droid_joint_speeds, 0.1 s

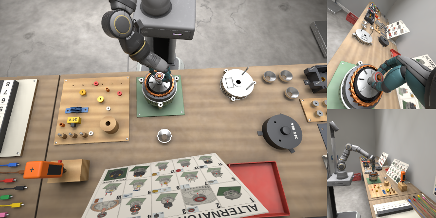R joints -18 20 -30 104 -126 -63 75, 472 58 157, -3 1 -100, 36 93 0, 28, tips 13 18 104, 19 58 106, 5 59 105. Torso joints 571. Base. Camera 784 94 674, -35 -2 -94, -9 100 1

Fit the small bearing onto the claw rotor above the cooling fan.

[0.03, 0.05, 0.01, 0.02, 0.04, 0.02, -0.08, 0.83, 0.000, 0.000, 0.000, 0.000, 0.000, 0.000, 0.000, 0.000, 0.000, 0.000, 0.000, 0.000, 0.00]
